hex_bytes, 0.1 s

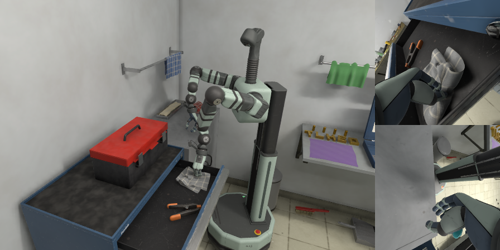R 25 759 1500, -49 82 -29, 85 52 6, 24, tips 12 21 104, 17 58 105, 3 58 105, -11 58 102. L 67 858 1147, 6 98 17, 34 -18 92, 0, tips 13 -30 105, 16 -44 106, 3 -42 105, -10 -39 102. Base. Camera 1734, 1 44 90, 100 -2 0

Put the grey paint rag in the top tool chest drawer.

800800800800800800B3D800800800800800800800800800800800800800800800800800800EEB7F28A882881175881D80279780F80079580D800800800
